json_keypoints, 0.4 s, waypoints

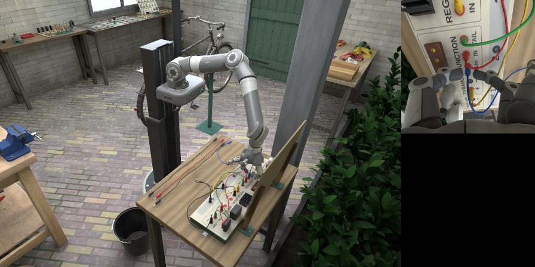R 666 -213 63, -2 0 -100, -97 25 2, 19, tips 0 -22 158, 30 124 157, 0 20 160, -30 123 159. Base. Camera 973 -1177 1039, -43 68 -59, 84 54 1
{"arm": {"points": [667.8, -213.8, 183.0, 684.5, -218.2, 62.7, 646.7, -208.2, 63.4], "thumb": [0.0, -22.2, 158.2], "index": [30.3, 124.4, 156.9], "middle": [0.0, 20.1, 159.7], "ring": [-30.3, 122.8, 158.7]}, "base": [0.0, 0.0, 0.000]}

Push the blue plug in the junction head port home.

{"arm": {"points": [668.3, -213.9, 183.1, 679.6, -216.8, 62.8, 652.6, -209.7, 63.4], "thumb": [0.0, -16.6, 158.2], "index": [30.3, 124.5, 156.8], "middle": [0.0, 13.1, 160.2], "ring": [-30.3, 124.9, 157.2]}, "base": [-0.3, 0.0, 0.000]}
